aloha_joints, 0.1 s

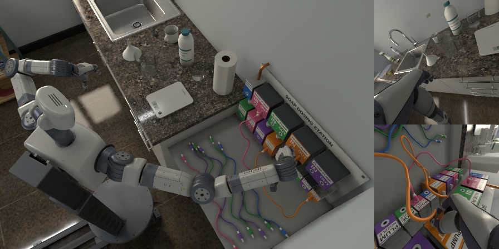R joints 52 75 -3 39 75 -81 -133, 458 -843 225, 49 -62 -60, 50 77 -39, 0, tips 19 40 124, 18 52 125, 6 45 64, -10 41 57, -22 41 51. L joints 93 60 -60 140 80 -103 75, 399 200 273, 0 0 -100, -100 0 0, 96, tips 15 12 123, 21 -106 124, 4 -106 125, -13 -107 122, -28 -104 102. Torso joints 631. Base. Camera -152 -688 1375, 42 26 -87, 47 -88 -4
[1.629, 1.042, -1.040, 2.439, 1.392, -1.792, 1.301, 1.00, 0.015, 0.012, 0.123, 0.021, -0.106, 0.124, 0.004, -0.106, 0.125, -0.013, -0.107, 0.122, -0.028, -0.104, 0.102, 0.910, 1.315, -0.052, 0.673, 1.315, -1.408, -2.315, 0.00, 0.019, 0.040, 0.124, 0.018, 0.052, 0.125, 0.006, 0.045, 0.064, -0.010, 0.041, 0.057, -0.022, 0.041, 0.051, 0.631, 0.000, 0.000, 0.000]

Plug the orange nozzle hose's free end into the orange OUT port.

[1.626, 1.033, -1.047, 2.431, 1.383, -1.792, 1.299, 1.00, 0.015, 0.012, 0.123, 0.021, -0.106, 0.124, 0.004, -0.106, 0.125, -0.013, -0.107, 0.122, -0.028, -0.104, 0.102, 0.966, 1.296, -0.077, 0.641, 1.291, -1.393, -2.339, 0.00, 0.018, 0.056, 0.118, 0.020, 0.036, 0.118, 0.007, 0.045, 0.063, -0.010, 0.042, 0.056, -0.021, 0.041, 0.051, 0.631, 0.000, 0.000, 0.000]
